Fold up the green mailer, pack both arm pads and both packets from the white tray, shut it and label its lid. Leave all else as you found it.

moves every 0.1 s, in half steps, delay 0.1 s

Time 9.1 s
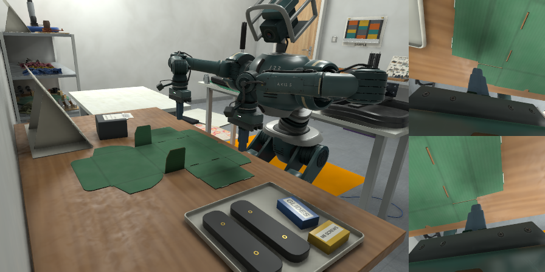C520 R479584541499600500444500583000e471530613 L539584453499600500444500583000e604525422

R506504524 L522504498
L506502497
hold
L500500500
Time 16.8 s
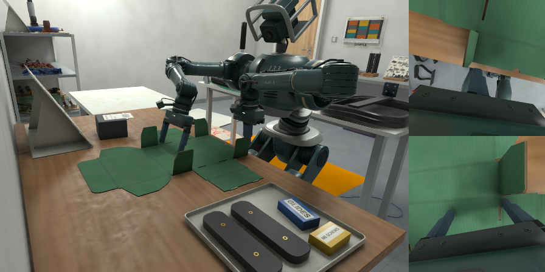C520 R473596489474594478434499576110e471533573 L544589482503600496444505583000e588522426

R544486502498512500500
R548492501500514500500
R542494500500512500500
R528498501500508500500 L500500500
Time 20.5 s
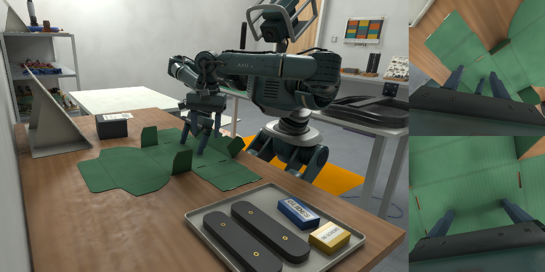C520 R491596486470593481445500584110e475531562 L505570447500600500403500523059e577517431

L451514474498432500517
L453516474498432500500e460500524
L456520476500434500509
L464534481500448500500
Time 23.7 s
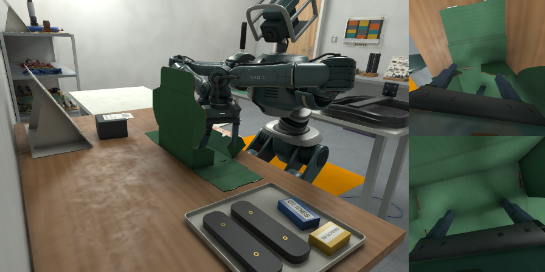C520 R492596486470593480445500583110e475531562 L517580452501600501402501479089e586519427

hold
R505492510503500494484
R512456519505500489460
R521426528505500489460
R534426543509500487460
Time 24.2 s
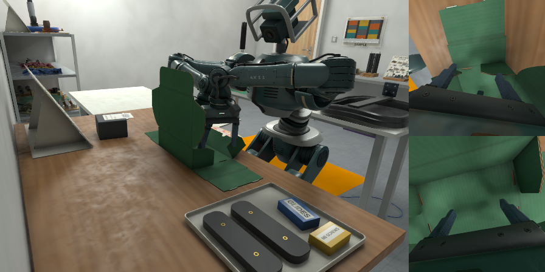C520 R493592488473595483445500583100e475529564 L517580452501600501402501479088e586519427

R547444556510500483460
R555462567512500481460
R557472573514500483460
R554478577516502482460
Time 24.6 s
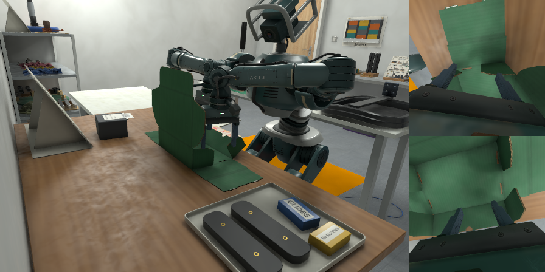C520 R505578502486598490445500583060e473523570 L517580452501600501402501479088e586519427

R542486578517502486460
R528494580515500491460
R513502575516500495463
R498510568514500497500
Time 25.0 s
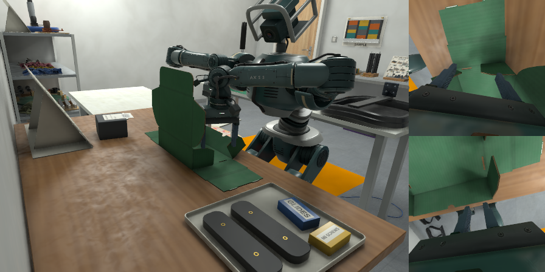C520 R513576517494600499445497583028e472522577 L517580452501600501402501479088e586519427

R481520552510500497500
R467526533506500499500
R465520509
R471508491
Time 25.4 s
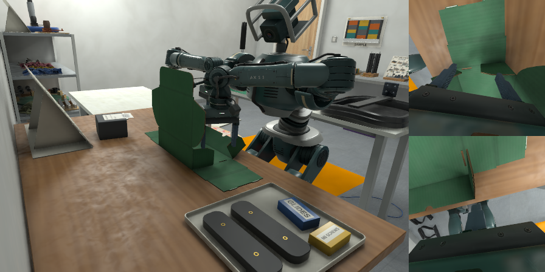C520 R509580529495600507445492583000e470525586 L517580452501600501402501479088e586519427

R472498481502500500500e502494496
R470492477e502490496
R468490477
R466492477
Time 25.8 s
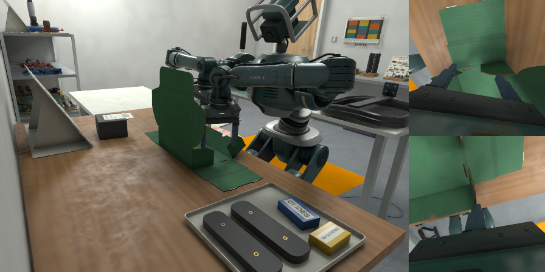C520 R502579525495600508445491583000e470524587 L517580452501600501402501479089e586519427

R464496475
R463500473
R461508474
R459516474 L500516500503498494500
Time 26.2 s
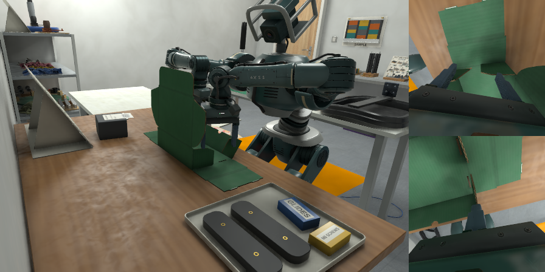C520 R495577520495600508445491583000e470524585 L517580452501600501402501479089e586519427

R459524474 L499512506505484489500
R464528475 L495508513505470485500
R478524484 L493508515503458488500
L494510517499454492500e481490510
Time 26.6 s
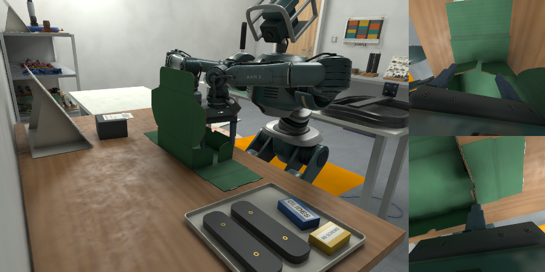C520 R487580515495600507445491583000e470526583 L516580454504600503406505465089e584519428

L495512513498464498500
L499514506496478502504
L502514502496488504500
R502508504498500498500 L502514498496494502500
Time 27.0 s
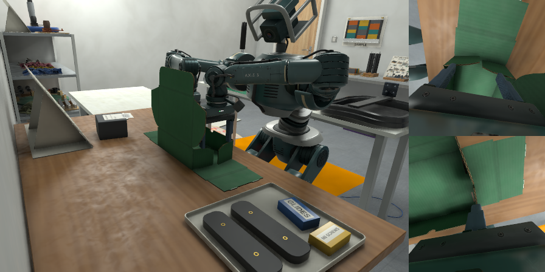C520 R487580515495600507445491583000e470527582 L515580457500600501416501445093e583517429

R505490514493500495500 L502514500498498500500
R503474530489500491500
R472476543489496493500
R441492554494490497500
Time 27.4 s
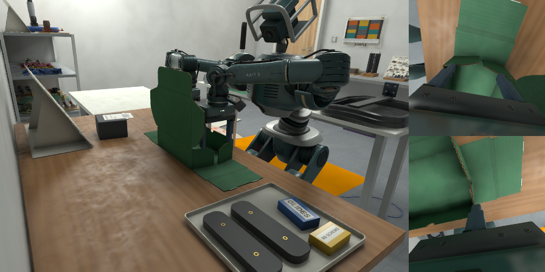C520 R486577519499600501444498583000e469527588 L515580457500600500417500444094e584517429

R425506557498488498500e503506574
R421512556500488500500
R421518556500490500500
R425526555502490500500
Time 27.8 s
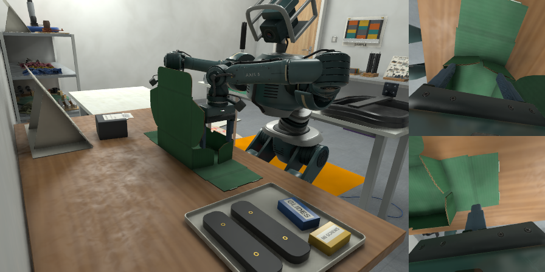C520 R470578532500600499437501578000e470528604 L515580457500600500417500444094e583517429

R427532555502490500500
R436534548500490502500
R459524532500494502500
R483510512
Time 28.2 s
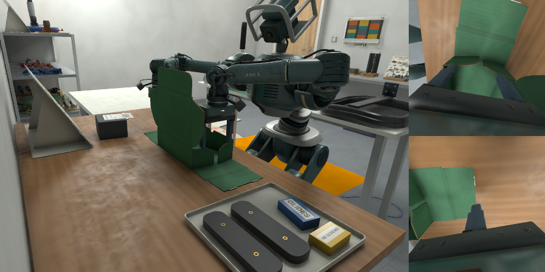C520 R456584543500600500432500573000e472533615 L515580457500600500417500444094e583517429

L500514500500500502500
R500500498500500500500
R500500498
hold
R498506500
R490536499500496500500
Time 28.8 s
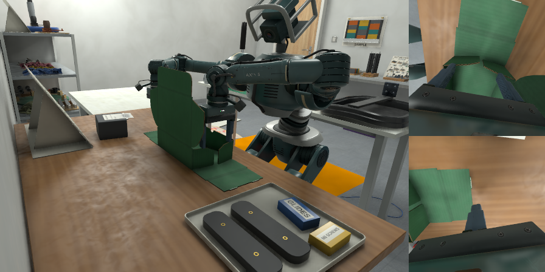C520 R455585544500600500431500573000e472533616 L515580457500600500417500444094e584517429

R482564498
R486564499500496500500
R496546498
R505524487
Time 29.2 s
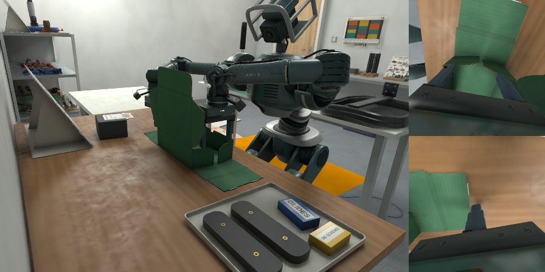C520 R453595544500600500430500571000e472537615 L515580457500600500417500444094e584517429

R514506479498500502500
R512490481491500513500e501492506
R507478489482500524500e509488531
R507468489475502531500e514492547
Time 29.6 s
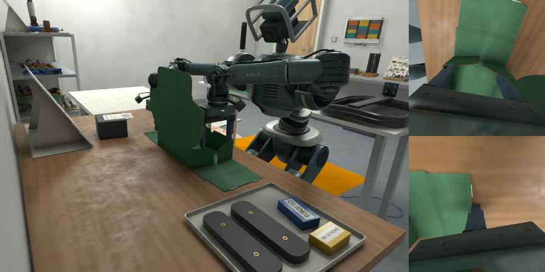C520 R454597542495600498430498571000e472538615 L515580457500600500417500444094e584517429

R507466491473506531500e519492550
R507466491480518518500
R509466491486530501500
R513460489487536493500
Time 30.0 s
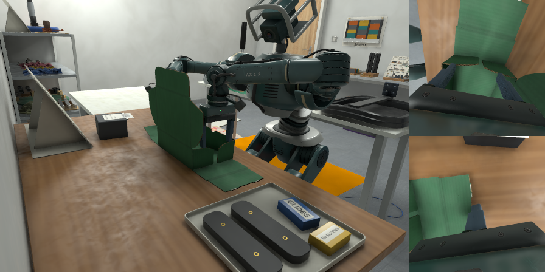C520 R455590540475595484436496576000e474536623 L515580457500600500417500444093e584517429

R515452485489534493500
R520446476
R523442468
R528448459502494500500
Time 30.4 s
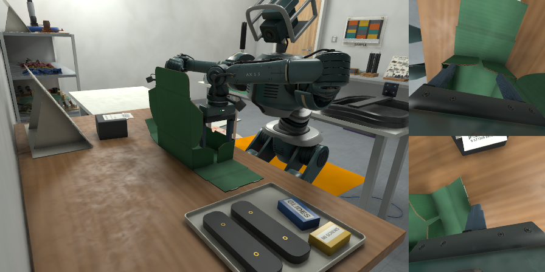C520 R458580537474595482454504588000e474533621 L515580457500600500417500444093e584517429

R533456451502490500500
R537466446504488502500
R539472444504488502500
R541480442502490502500
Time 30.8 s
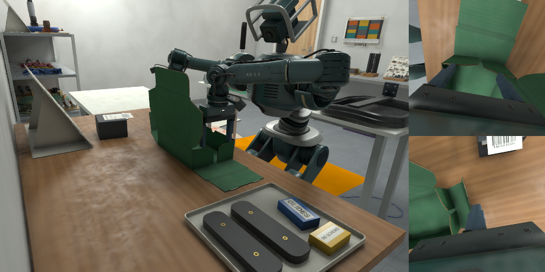C520 R464570528474595483449502586000e471528610 L515580457500600500417500444093e584517429

R539486444502490502500
R525494466
R509498487
hold
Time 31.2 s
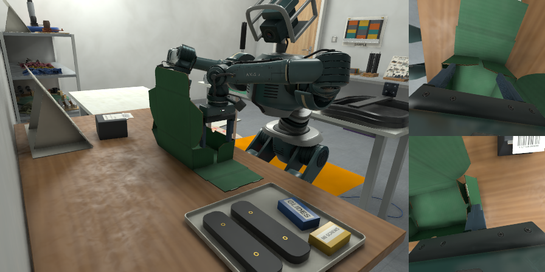C520 R472567517474595483443499582000e470525599 L515580457500600500417500444093e584517429

hold
R499502492491496493513e501502512 L500516498500500500497
R498504484483494488526 L500516498500500500495
R494506482479492486500 L498516498
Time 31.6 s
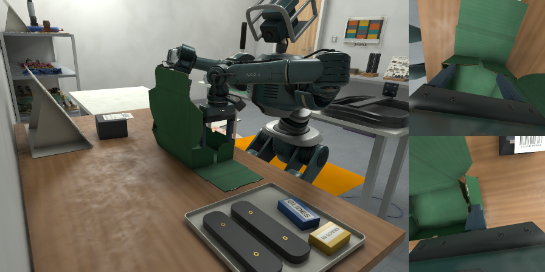C520 R472567516476595480442503581000e470525599 L515580457500600500417500444091e584517429

R496508482478492484535
R499514486478492482500
R503524490480492482534
R503530492480492482500
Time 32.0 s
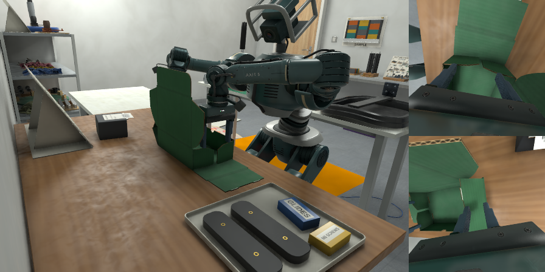C520 R471568513489593464439522576035e470531606 L515580457500600500417500444088e583517429

R507530491480492480520
R509524489480492482500
R511520487482492484507
R513518485482492484500
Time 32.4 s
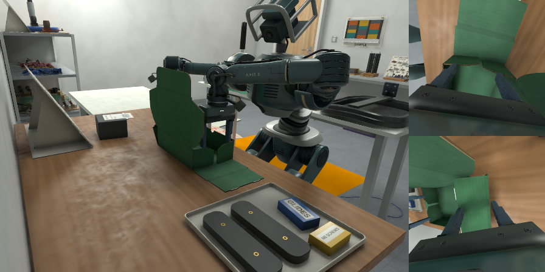C520 R472574512503587451439540568063e471538613 L515580457500600499417499444088e583517429

R512518483485494485494
R512516481 L500516498
R516516476502500500493
R519522472508500503500 L498516498500498500500
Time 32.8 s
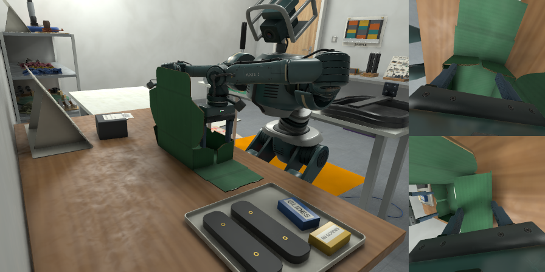C520 R475576509514580441441554560062e471542614 L515580457500600499417499444088e583517429

R520530474511502505500
R512538483513504509500
R507546491517506512497e493490471
R503552494519506514500
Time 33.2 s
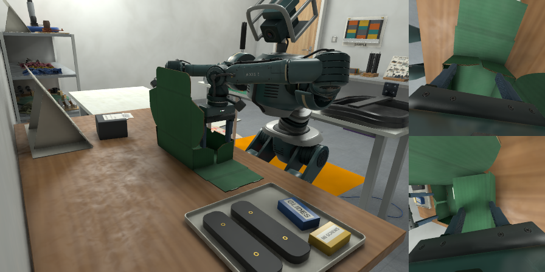C520 R478575504507583445439547564055e470540608 L515580457500600499417499444089e583517429

R502554498519506514500
R500560498518508516500
R500566498518510518500
R500570496518510518500
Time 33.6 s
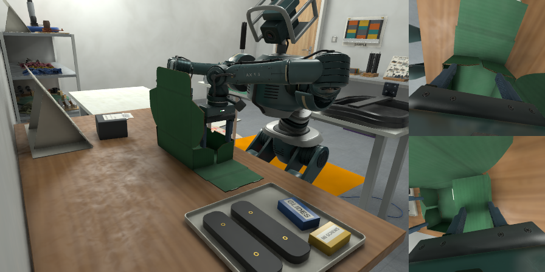C520 R478576504491588454436530571050e469535601 L515580457500600499417499444089e583517429

R497576494516510517500
R497578494511510513497
R495506494500498496500 L494506497
R497502492
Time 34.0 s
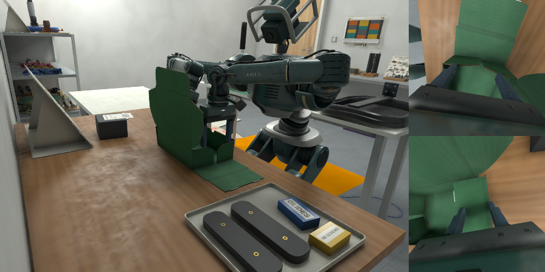C520 R477578504469588464439510578052e469531593 L515580457500600499417499444088e583517429

R497504492493498491503 L498508496500500500500
R500506498 L500508498
hold
hold
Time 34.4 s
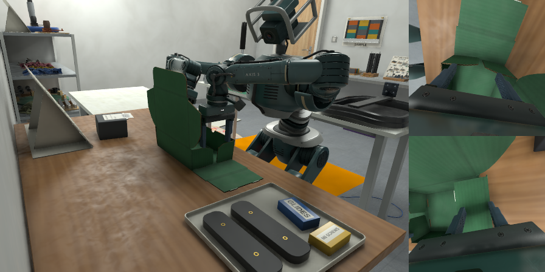C520 R477577503475589462437514576051e469532595 L515580456500600499417500444089e583517429

R496506500502504498484 L498514500
R494504501506506495512 L498518500
R492504501508506495500
R490504501506506495517 L500518500
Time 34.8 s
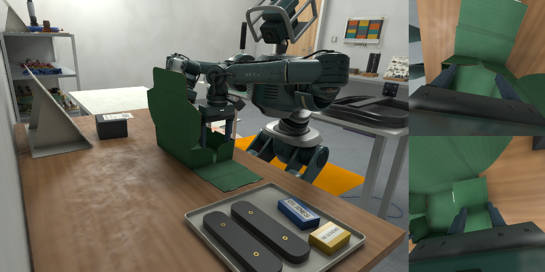C520 R477577503476590464439515577048e469531594 L515580456500600499417499444088e583517429

R492504501497500492500
R498506498487494487500
R500510498481492486500
R500510498479490486504
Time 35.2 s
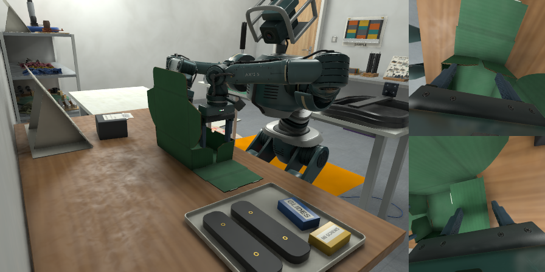C520 R475578504482591462439520577065e469533597 L515580456500600499417499444088e583517429

R500510498479490486500
R500508496481490486493
R503506494485492489500
R505504489489494493486
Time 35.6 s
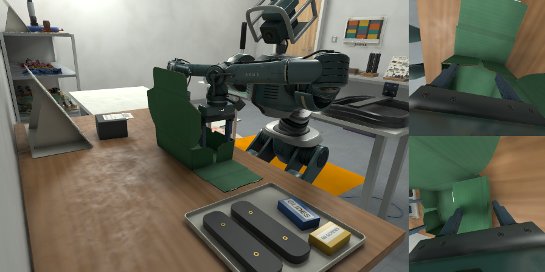C520 R476579503495585447437539568069e469539606 L515580457500600499417499444088e583517429

R505504489491496495500
R505504491493496495500
R505504491495496494500
R503504494498498496500
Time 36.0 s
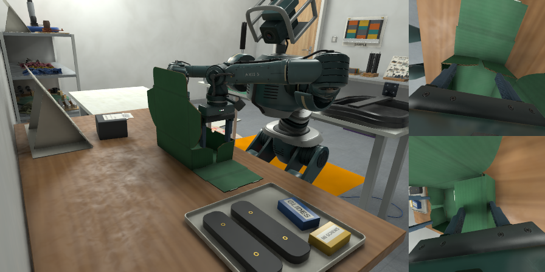C520 R477580502500581441437546562056e470541608 L515580457500600499417499444088e583517429

hold
hold
L500520498502500500497
L498520498502500500494
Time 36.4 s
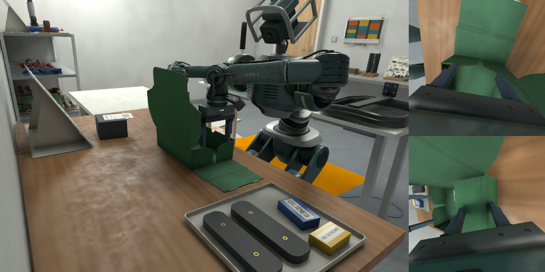C520 R477580501502580440437548561056e470542608 L515580457500600499417499444088e583517429

L498520498
R500504498502500500497 L498520498500502500500
R500508498507504505500
R500514498513506509497
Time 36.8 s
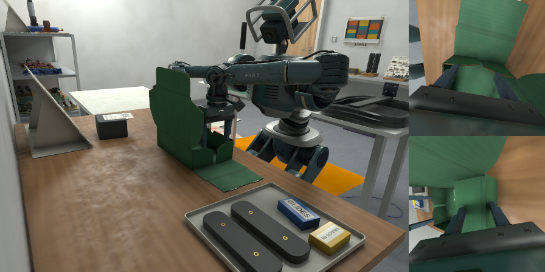C520 R477580501502580440437547561054e470542608 L514580456500600499417500444081e583518429

R500518498517508510500
R500520496517508512500
R500518496517508514500
R500520496518510516500
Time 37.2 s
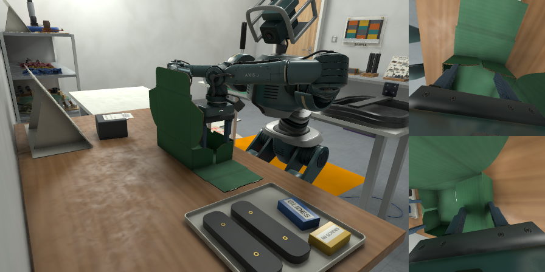C520 R477582501492586449437535569051e469540602 L514580457500600499417500444081e583518429

R498522496518512516500
R498520496518510516497
R496522496514508517500
R496522496506508518496
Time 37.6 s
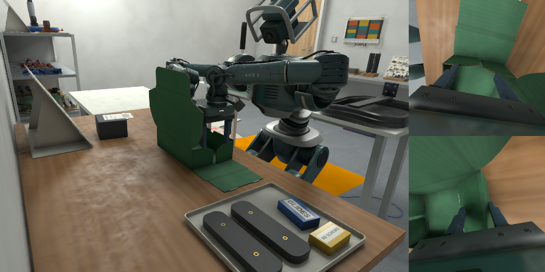C520 R477585501477590462440517578050e468537593 L514580457500600499417500444081e583518429

R496522496504506518500 L500520498502500500500
R496522496504506518492
R494520499499504514495
R496518498497502510492
